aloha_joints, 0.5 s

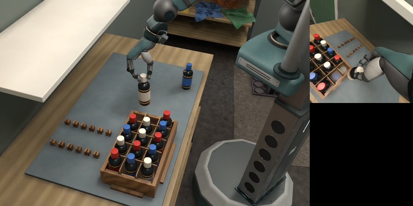R joints -69 31 97 27 28, 241 561 1040, -31 -4 -95, 66 71 -25, 17, tips 14 29 124, 21 60 126, 4 62 125. Torso joints 698. Base. Camera -409 1058 1690, 55 -47 -69, -62 -78 4
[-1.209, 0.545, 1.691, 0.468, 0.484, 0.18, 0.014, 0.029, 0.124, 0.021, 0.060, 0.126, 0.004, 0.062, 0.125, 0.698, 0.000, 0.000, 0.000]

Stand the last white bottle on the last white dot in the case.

[-1.277, 0.637, 1.542, 0.523, 0.490, 0.02, 0.016, 0.038, 0.122, 0.021, 0.054, 0.124, 0.004, 0.060, 0.124, 0.698, 0.000, 0.000, 0.000]
